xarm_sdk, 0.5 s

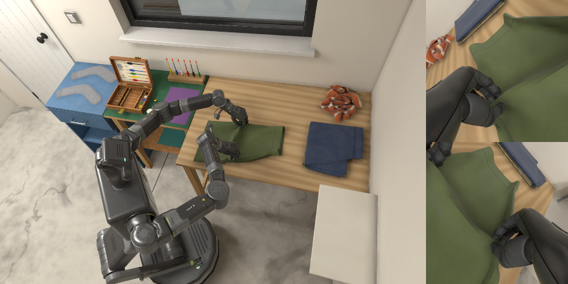R 520 116 40, 0 0 -100, 94 -35 0, 0, tips 16 48 120, 21 60 126, 4 57 124, -13 54 122, -28 56 109. L 643 269 38, 0 0 -100, -76 65 0, 1, tips 16 -43 122, 22 -60 125, 4 -58 125, -13 -56 122, -27 -56 109. Base. Camera 303 -658 1401, 10 55 -83, 91 -39 -15
right.set_servo_cartesian([519.6, 116.1, 39.8, 179.9, -0.1, 69.5])
right.set_gripper_position(0)
right.move_thumb(16.3, 48.1, 120.2)
right.move_index(20.9, 60.4, 125.7)
right.move_middle(3.9, 57.5, 124.4)
right.move_ring(-12.7, 54.4, 121.9)
right.move_little(-28.0, 56.4, 109.5)
left.set_servo_cartesian([643.4, 269.3, 37.9, -179.8, 0.2, -130.7])
left.set_gripper_position(8)
left.move_thumb(16.1, -43.4, 122.2)
left.move_index(21.6, -60.0, 125.4)
left.move_middle(4.1, -58.4, 124.6)
left.move_ring(-13.2, -55.9, 122.0)
left.move_little(-27.2, -56.0, 109.4)
base.move(0.0, 0.0, 0.0)

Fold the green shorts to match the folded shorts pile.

right.set_servo_cartesian([519.7, 116.0, 66.5, 179.9, -0.1, 69.5])
right.move_thumb(19.0, 69.3, 108.1)
right.move_index(19.5, 41.1, 118.1)
right.move_middle(4.4, 50.0, 120.6)
right.move_ring(-12.7, 53.9, 121.9)
right.move_little(-27.9, 56.4, 109.5)
left.set_servo_cartesian([644.0, 269.4, 65.4, -179.7, 0.1, -130.7])
left.set_gripper_position(0)
left.move_thumb(19.1, -70.2, 108.0)
left.move_index(20.0, -40.3, 117.3)
left.move_middle(4.6, -50.3, 121.0)
left.move_ring(-12.2, -53.0, 122.0)
left.move_little(-27.2, -55.0, 109.4)
base.move(0.1, -0.1, 0.0)
